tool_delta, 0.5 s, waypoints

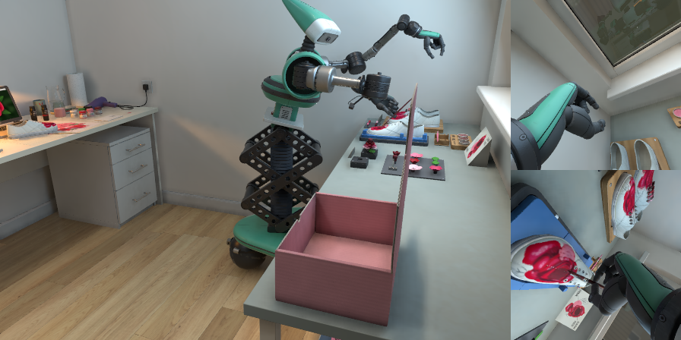R 637 417 1876, 44 44 -78, 72 34 60, 0, tips 17 35 107, 19 53 109, 6 44 66, -10 42 59, -21 40 54. L 859 154 2028, 35 94 -3, -93 35 11, 13, tips 15 -27 124, 15 -67 125, 6 -43 74, -10 -40 66, -21 -39 60. Base. Camera 519, -1 34 94, 100 2 0

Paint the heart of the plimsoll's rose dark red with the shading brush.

R501500499499501500500t501503499i501496498m500500500r500500500l500501499 L501500500499501500501t500500500i500499500m500500499r500500500l499500500 B500500500
